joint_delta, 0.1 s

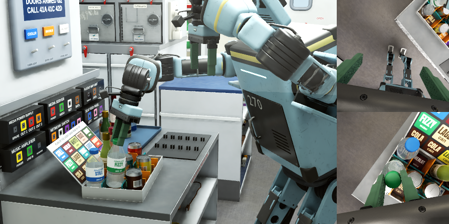R joints 109 10 -85 73 -108 84 47, 612 -13 191, 32 3 -95, 26 -96 5, 29. L joints 135 35 -72 101 118 -115 76, 401 163 435, 0 0 -100, 0 -100 0, 110. Torso joints 455. Base. Camera 916 1370 639, -31 -92 -25, -95 32 0

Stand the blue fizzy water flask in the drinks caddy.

R498499503489506499490495 L500500500501500500501500 B500500500
